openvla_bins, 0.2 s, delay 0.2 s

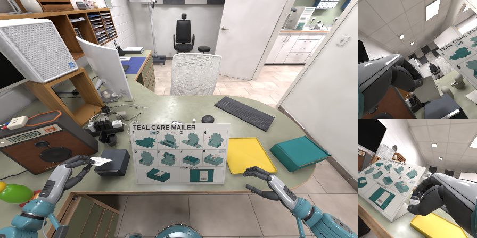R 277 247 476, -64 14 76, -19 -98 2, 34, tips 15 22 125, 21 72 126, 4 72 125. L -331 168 445, 24 -11 96, 2 99 11, 0, tips 13 -42 122, 19 -50 124, 5 -54 124. Base. Camera 1375, 0 -72 -70

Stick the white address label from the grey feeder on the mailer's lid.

128 128 128 128 128 128 92 128 128 128 128 128 128 128 128 128 128 128 128 128 128 128 0 128 128 128 128 128 128 128 128 128 95 111 131
